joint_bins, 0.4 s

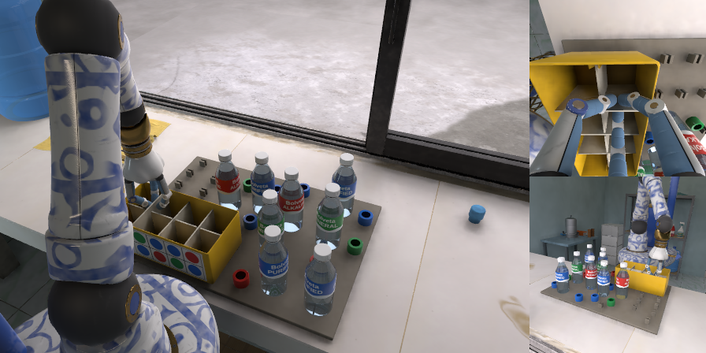R joints -35 25 17 117 -14 40 75, 324 299 97, 1 -3 -100, 97 -24 2, 6, tips 0 -10 145, 8 4 145, -12 7 146. Torso joints 589. Base. Camera -18 -388 748, 56 54 -63, 67 -74 -3

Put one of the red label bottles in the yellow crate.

141 112 137 120 138 151 100 84 128 113 129 141 136 129 118 134 128 128 128 128 128
